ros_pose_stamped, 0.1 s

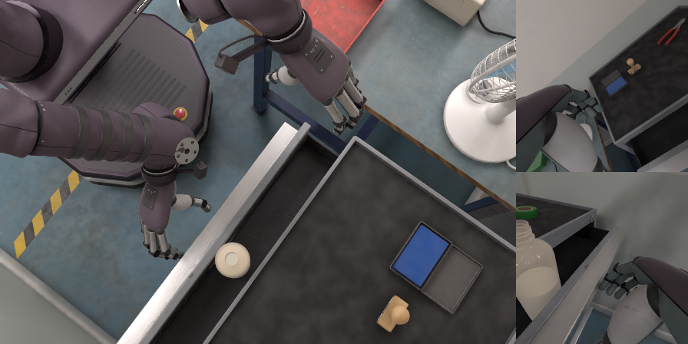R 578 -229 916, 49 4 -87, 8 -100 0, 90, tips 15 -10 140, 21 94 141, 4 95 140, -13 95 136, -28 98 121. L 639 33 1195, 0 0 -100, -100 0 0, 114, tips 15 24 137, 21 -109 141, 4 -109 141, -13 -110 136, -28 -111 118. Camera 736 -239 2010, -11 16 -98, 80 59 1
right_pose: {position: {x: 0.5782, y: -0.2290, z: 0.9157}, orientation: {x: -0.966, y: -0.038, z: -0.254, w: 0.009}}
right_gripper: {position: 0.0896}
right_thumb: {thumb_x: 0.0153, thumb_y: -0.0103, thumb_z: 0.1399}
right_index: {index_x: 0.0208, index_y: 0.0940, index_z: 0.1406}
right_middle: {middle_x: 0.0037, middle_y: 0.0945, middle_z: 0.1403}
right_ring: {ring_x: -0.0127, ring_y: 0.0949, ring_z: 0.1360}
right_little: {little_x: -0.0275, little_y: 0.0977, little_z: 0.1209}
left_pose: {position: {x: 0.6387, y: 0.0326, z: 1.1952}, orientation: {x: 0.707, y: -0.707, z: -0.001, w: 0.000}}
left_gripper: {position: 0.1142}
left_thumb: {thumb_x: 0.0150, thumb_y: 0.0244, thumb_z: 0.1374}
left_index: {index_x: 0.0211, index_y: -0.1093, index_z: 0.1406}
left_middle: {middle_x: 0.0040, middle_y: -0.1093, middle_z: 0.1405}
left_ring: {ring_x: -0.0125, ring_y: -0.1100, ring_z: 0.1359}
left_little: {little_x: -0.0280, little_y: -0.1111, little_z: 0.1181}

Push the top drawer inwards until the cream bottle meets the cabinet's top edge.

right_pose: {position: {x: 0.5900, y: -0.2286, z: 0.9163}, orientation: {x: -0.965, y: -0.043, z: -0.257, w: 0.010}}
right_gripper: {position: 0.0906}
right_thumb: {thumb_x: 0.0153, thumb_y: -0.0104, thumb_z: 0.1399}
right_index: {index_x: 0.0231, index_y: 0.0957, index_z: 0.1412}
right_middle: {middle_x: 0.0038, middle_y: 0.0941, middle_z: 0.1403}
right_ring: {ring_x: -0.0127, ring_y: 0.0951, ring_z: 0.1360}
right_little: {little_x: -0.0274, little_y: 0.0969, little_z: 0.1209}
left_pose: {position: {x: 0.6390, y: 0.0325, z: 1.1952}, orientation: {x: 0.707, y: -0.707, z: 0.000, w: 0.000}}
